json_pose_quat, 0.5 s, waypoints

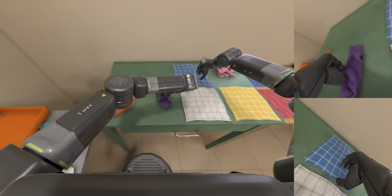R 614 -363 953, -1 0 -100, 100 4 -1, 38, tips 15 20 125, 21 74 125, 4 74 125, -13 74 122, -28 76 109. L 477 -110 892, -9 10 -99, -74 -67 0, 0, tips 13 -39 125, 22 -53 126, 2 -54 126, -13 -54 122, -29 -56 110. Base. Head 0 52. Camera 76 -4 1415, 60 0 -80, 0 -100 0
{"right": {"position": [0.614, -0.363, 0.953], "rotation": [0.002, -0.692, -0.722, 0.002], "gripper": 0.038, "thumb": [0.015, 0.020, 0.125], "index": [0.021, 0.074, 0.125], "middle": [0.004, 0.074, 0.125], "ring": [-0.013, 0.074, 0.122], "little": [-0.028, 0.076, 0.109]}, "left": {"position": [0.477, -0.110, 0.892], "rotation": [0.030, -0.913, 0.403, 0.062], "gripper": 0.000, "thumb": [0.013, -0.039, 0.125], "index": [0.022, -0.053, 0.126], "middle": [0.002, -0.054, 0.126], "ring": [-0.013, -0.054, 0.122], "little": [-0.029, -0.056, 0.110]}, "base": [0.000, 0.000, 0.000], "head": [-0.001, 0.907]}

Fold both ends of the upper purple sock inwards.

{"right": {"position": [0.614, -0.363, 0.952], "rotation": [-0.002, -0.690, -0.724, -0.001], "index": [0.021, 0.073, 0.126], "middle": [0.005, 0.073, 0.125], "ring": [-0.013, 0.074, 0.121], "little": [-0.028, 0.075, 0.109]}, "left": {"position": [0.477, -0.110, 0.891], "gripper": 0.031, "thumb": [0.015, -0.024, 0.124], "index": [0.021, -0.069, 0.126], "middle": [0.004, -0.070, 0.125], "ring": [-0.013, -0.070, 0.122], "little": [-0.028, -0.071, 0.109]}, "base": [0.000, 0.000, -0.001]}
